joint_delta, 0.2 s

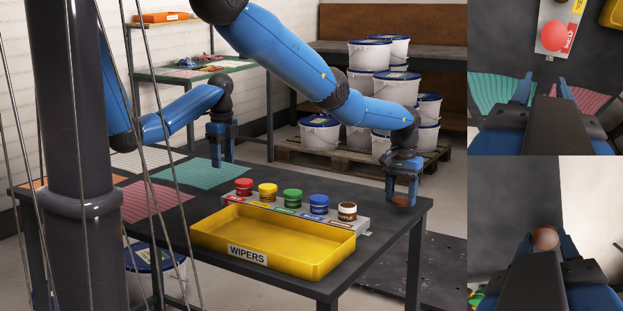R joints 16 48 26 0 -74 -16, 646 -376 889, 0 0 -100, 0 -100 0, 52. L joints -16 11 101 0 -112 -74, 476 102 964, 0 0 -100, -100 0 0, 50. Torso joints 789. Base. Camera -802 -908 1485, 76 58 -30, 60 -80 -3

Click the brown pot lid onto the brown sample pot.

R499509478500512501490 L499500496500503501500 T524 B500500500
